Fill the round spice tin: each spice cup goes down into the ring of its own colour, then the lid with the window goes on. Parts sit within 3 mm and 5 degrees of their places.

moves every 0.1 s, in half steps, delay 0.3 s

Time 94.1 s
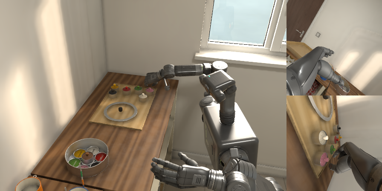C532 R511729648494576564400500490014t516527625i515567626m506543574r490541566l479539559e615685618 L520658408438514577577529557096t515512623i521394624m504394625r487393622l472396602e577733357

R499516499t500506500i501492500
Rt500505500i501493500
Rt500503499i500495498
Rt501507497i501492496m500500498r500500499l500500499
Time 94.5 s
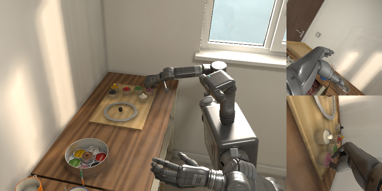C532 R510734649494576564400500490005t515532625i516560626m506543574r490541566l479539559e614686618 L520658408438514577577529557096t515512623i521394624m504394625r487393622l472396602e577733357

Rt502512496i502488495m500500497r500500497l500500497
R499496499t502513496l501500497
R499476499m500500497r500500497
R497450497m500500497r500500497l501501497
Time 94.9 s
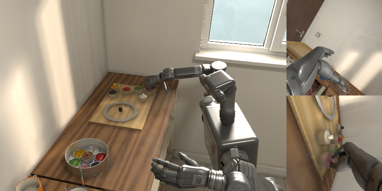C532 R510735649494576564400500490004t515532624i516558626m506544574r490541565l479539559e614686618 L520658408438514577577529557096t515512623i521394624m504394625r487393622l472396602e577733357

R494422489i502488496m500500497
R487408472500498500500m500500497r500500497
R474422445500486500500m500500497r500500497l500500498e486506506
R463450419500472500500e479512508
